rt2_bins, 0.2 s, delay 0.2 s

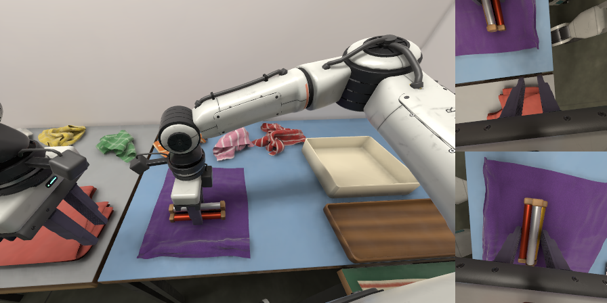R 383 -4 17, 0 0 -100, 97 -23 0, 44. L 356 200 91, 0 0 -100, -98 20 0, 28. Base. Head -15 42. Camera 151 -22 427, 72 -19 -67, -26 -97 0

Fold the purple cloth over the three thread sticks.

0 128 128 128 128 128 128 177 128 128 128 128 128 128 200 128 128 128 128 128
